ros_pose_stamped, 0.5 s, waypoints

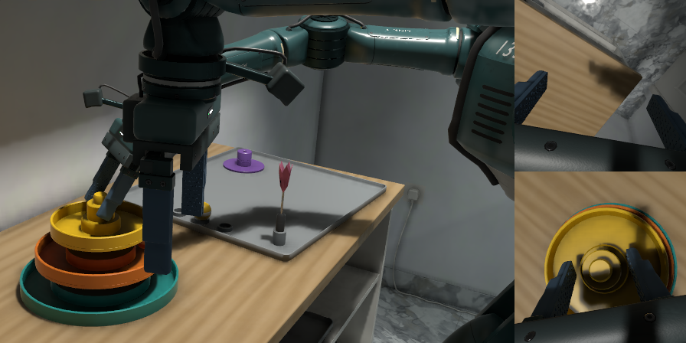R 655 34 138, 41 29 -86, 59 -81 0, 56. L 454 380 275, 0 0 -100, 0 100 0, 110. Base. Camera 332 883 511, 10 -94 -33, -99 -13 7
right_pose: {position: {x: 0.6555, y: 0.0340, z: 0.1382}, orientation: {x: -0.918, y: -0.299, z: -0.249, w: 0.079}}
right_gripper: {position: 0.0564}
left_pose: {position: {x: 0.4537, y: 0.3802, z: 0.2755}, orientation: {x: 0.000, y: 1.000, z: 0.000, w: 0.000}}
left_gripper: {position: 0.1100}
base: {forward: 0.0000, left: 0.0000, turn_left: 0.000}

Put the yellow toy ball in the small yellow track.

right_pose: {position: {x: 0.6291, y: -0.0349, z: 0.1644}, orientation: {x: -0.918, y: -0.300, z: -0.249, w: 0.078}}
right_gripper: {position: 0.0516}
left_pose: {position: {x: 0.4536, y: 0.3802, z: 0.2756}, orientation: {x: 0.000, y: 1.000, z: 0.000, w: 0.000}}
base: {forward: 0.0001, left: 0.0001, turn_left: 0.000}
